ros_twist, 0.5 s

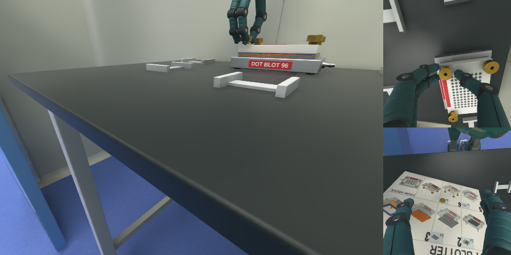R 330 -171 256, 0 0 -100, 0 100 0, 126, tips 0 -75 146, 12 74 147, -12 74 147. L 596 257 74, 0 0 -100, 99 -15 0, 27, tips 0 22 146, 12 -22 147, -12 -22 146. Base. Head 40 25. Camera 156 59 51, 69 58 -42, 64 -77 0

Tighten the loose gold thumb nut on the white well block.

right_twist: {linear: {x: 0.000, y: 0.000, z: 0.000}, angular: {x: 0.00, y: 0.00, z: 0.00}}
right_gripper: {position: 0.126}
right_thumb: {thumb_x: 0.000, thumb_y: 0.000, thumb_z: 0.000}
right_index: {index_x: 0.000, index_y: 0.000, index_z: 0.000}
right_middle: {middle_x: 0.000, middle_y: 0.000, middle_z: 0.000}
left_twist: {linear: {x: 0.001, y: 0.006, z: 0.000}, angular: {x: -0.02, y: 0.00, z: 2.10}}
left_gripper: {position: 0.027}
left_thumb: {thumb_x: 0.000, thumb_y: 0.000, thumb_z: 0.000}
left_index: {index_x: 0.000, index_y: 0.000, index_z: 0.000}
left_middle: {middle_x: 0.000, middle_y: 0.000, middle_z: 0.000}
cmd_vel: {linear: {x: 0.000, y: 0.000}, angular: {z: 0.000}}
head: {pan: 0.00, tilt: 0.00}
